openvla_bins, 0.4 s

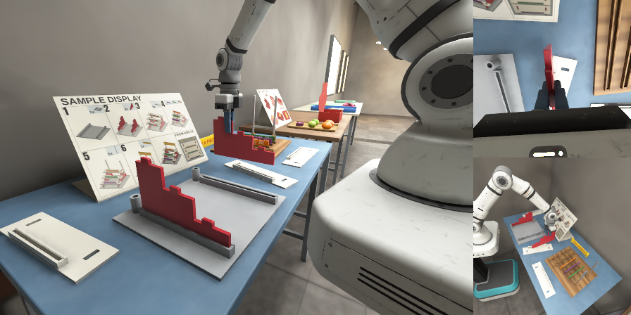R -26 -102 765, -1 94 33, 48 -28 83, 8. Base. Camera 1100, 1 -95 -32

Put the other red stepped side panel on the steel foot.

117 156 49 127 134 130 0 128 128 128
